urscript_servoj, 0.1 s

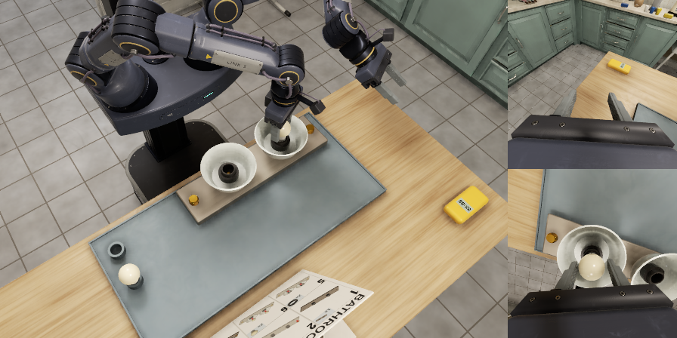R joints -31 54 13 71 -28 72 -151, 477 102 134, 0 0 -100, 40 -92 1, 55. L joints 66 52 82 108 -126 65 -101, 583 404 178, 74 38 -56, 46 -89 0, 60. Torso joints 530. Base. Camera 948 -348 1006, -41 31 -86, 59 80 1
servoj([-0.5462, 0.9463, 0.2340, 1.2338, -0.4855, 1.2542, -2.6302]) # right
rq_move(127) # right
servoj([1.1598, 0.9122, 1.4393, 1.8791, -2.2071, 1.1430, -1.7588]) # left
rq_move(117) # left
set_torso([0.530])
set_base([0.000, 0.000, 0.0000])

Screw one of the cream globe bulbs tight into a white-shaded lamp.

servoj([-0.5061, 0.9510, 0.3009, 1.2408, -0.5340, 1.2593, -2.8905]) # right
set_base([0.000, 0.000, -0.0002])
